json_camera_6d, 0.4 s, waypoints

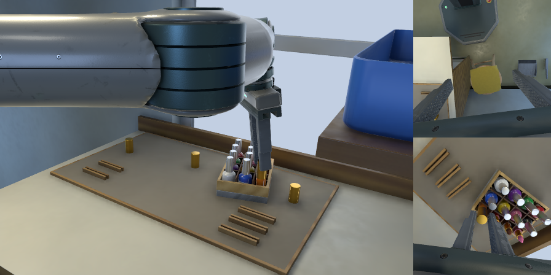R 120 51 758, 13 91 38, -20 -36 91, 26. L -625 -206 733, -3 93 36, -92 -17 34, 128. Base. Camera 419, 3 -93 -36
{"right": {"position": [0.120, 0.051, 0.758], "rotation": [-0.971, 0.194, -0.143, -0.205, -0.355, 0.912], "gripper": 0.026}, "left": {"position": [-0.625, -0.206, 0.733], "rotation": [-0.379, 0.323, -0.867, -0.925, -0.166, 0.342], "gripper": 0.128}, "base": [0.000, 0.000, 0.000]}

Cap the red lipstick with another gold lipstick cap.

{"right": {"position": [0.138, 0.020, 0.743], "rotation": [-0.995, 0.099, -0.021, -0.056, -0.371, 0.927], "gripper": 0.042}, "left": {"position": [-0.626, -0.206, 0.733], "rotation": [-0.379, 0.323, -0.867, -0.925, -0.168, 0.341], "gripper": 0.128}, "base": [0.000, 0.000, 0.000]}
